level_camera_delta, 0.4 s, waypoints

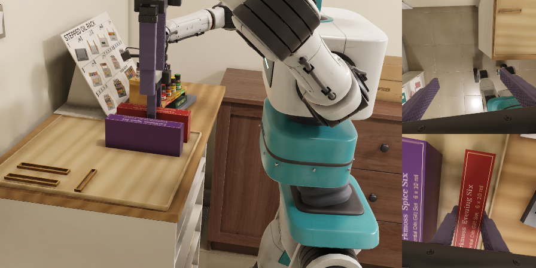R -107 574 1363, 0 100 1, 17 -1 99, 41. L -69 263 829, 0 100 0, 4 0 100, 128. Base. Camera 631, 2 41 91, 100 -6 0

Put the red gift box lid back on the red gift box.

R500500500499500499515 L499500500500500500500 B500500500
